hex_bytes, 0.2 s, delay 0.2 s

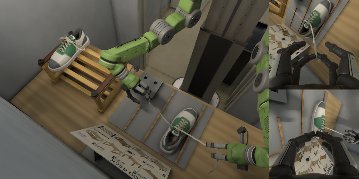R 12 828 420, 60 69 -41, 66 -71 -23, 0, tips 18 -3 144, 18 8 144, -18 31 146, -18 -37 146. L 280 784 160, -41 87 28, 91 42 -1, 52, tips 19 37 146, 18 -31 146, -18 0 139, -18 11 145. Base. Camera 1024, -4 87 49, 100 4 0

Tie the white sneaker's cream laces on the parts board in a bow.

82C8887DA7B9803A93FFF8008008008008008008008008008008008007DB74A7F27D17FA9F095A800800800800800800800800800800800800800800800
